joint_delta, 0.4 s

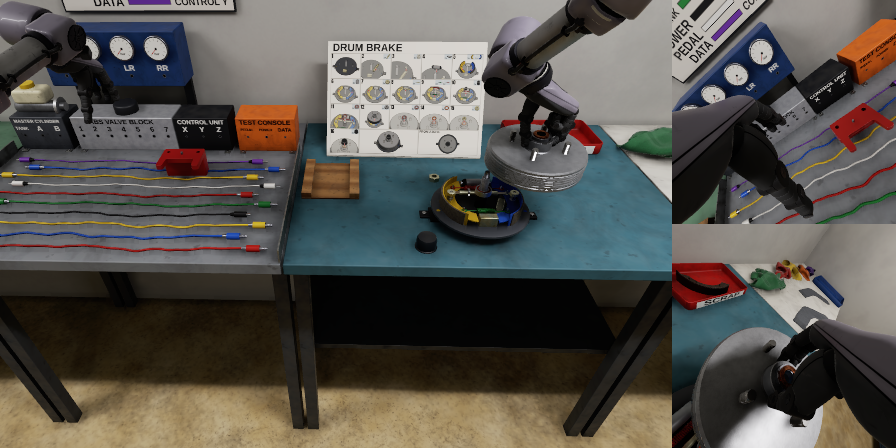R joints -55 70 109 8 -62 130, 240 -606 198, 0 -1 -100, 23 -97 1, 40, tips 14 19 124, 23 73 125, 5 74 125, -12 43 56, -28 40 51. L joints -28 20 129 9 -63 14, 336 328 221, 0 0 -100, -100 0 0, 96, tips 15 12 123, 26 -105 124, 5 -106 125, -16 -106 122, -40 -102 103. Torso joints 706. Base. Camera -586 -227 635, 78 3 -63, 3 -100 -1

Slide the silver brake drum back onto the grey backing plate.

R698222560419255324485t510559466i497468488m500468485r500500500l500500500 L502494499499499496500 B500500500
